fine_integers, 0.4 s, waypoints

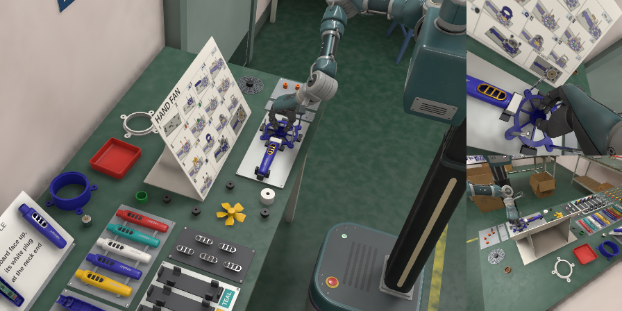R 425 -30 790, -4 1 -100, 99 -16 -4, 16, tips 15 32 124, 24 63 125, 6 63 125, -10 40 66, -21 39 59. Base. Camera 197 1239 1963, 20 -67 -72, -94 -34 5
42490,-3018,79032,-23686,-20181,400,1625,1520,3152,12442,2359,6280,12543,634,6275,12540,-985,4024,6587,-2088,3946,5905,0,0,0

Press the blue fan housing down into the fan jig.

42436,-3006,78511,-23659,-20149,401,1606,1532,3124,12447,2361,6272,12544,631,6326,12565,-992,4000,6542,-2061,3947,5918,6,11,7
